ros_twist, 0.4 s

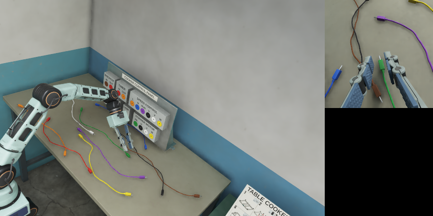R 605 -151 63, -6 -70 -71, -100 7 1, 26. Base. Camera -175 -845 1072, 68 47 -57, 66 -72 20

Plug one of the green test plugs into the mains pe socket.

twist: {linear: {x: 0.000, y: -0.003, z: -0.050}, angular: {x: -0.01, y: 0.01, z: 0.05}}
gripper: {position: 0.026}
cmd_vel: {linear: {x: 0.000, y: 0.000}, angular: {z: 0.000}}
